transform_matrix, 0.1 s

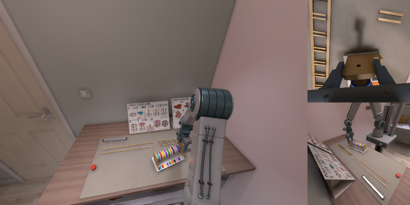R 457 -156 92, -1 0 -100, -98 -21 1, 58. Base. Camera 13 134 739, 85 -16 -50, -18 -98 0
matrix: 0.212 -0.977 -0.005 0.457 -0.977 -0.212 -0.002 -0.156 0.001 0.006 -1.000 0.092; gripper: 0.058
base: 0.000 0.000 0.000

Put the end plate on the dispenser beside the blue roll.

matrix: 0.212 -0.977 -0.005 0.455 -0.977 -0.212 -0.002 -0.150 0.001 0.005 -1.000 0.089; gripper: 0.053
